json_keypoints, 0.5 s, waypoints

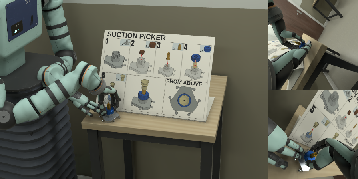R 408 -5 37, 1 0 -100, 42 91 1, 26, tips 11 20 104, 20 58 105, 5 59 105. L 305 6 -14, 10 24 -97, -99 -2 -11, 25, tips 47 -87 63, 23 -121 81, 4 -129 85. Base. Camera 1040 -1273 827, -34 82 -45, 93 36 -5
{"right": {"points": [407.0, -4.9, 157.3, 398.3, -25.2, 37.2, 417.5, 16.0, 37.4], "thumb": [11.2, 20.4, 104.1], "index": [20.5, 58.4, 105.2], "middle": [5.0, 58.7, 104.9]}, "left": {"points": [293.0, -22.3, 101.6, 282.3, 5.8, -16.8, 327.5, 6.6, -12.0], "thumb": [46.6, -86.9, 62.7], "index": [22.5, -120.9, 80.8], "middle": [3.8, -129.2, 85.5]}, "base": [0.0, 0.0, 0.000]}

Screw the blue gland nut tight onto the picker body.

{"right": {"points": [409.1, -5.3, 156.5, 398.8, -28.5, 36.4, 420.6, 18.4, 36.6], "thumb": [11.0, 16.6, 104.5], "index": [20.5, 62.1, 105.4], "middle": [5.1, 62.4, 105.2]}, "left": {"points": [302.1, -20.9, 85.2, 286.5, 9.3, -30.8, 316.6, 9.8, -30.8], "index": [27.4, -92.8, 100.9], "middle": [6.6, -114.7, 98.5]}}
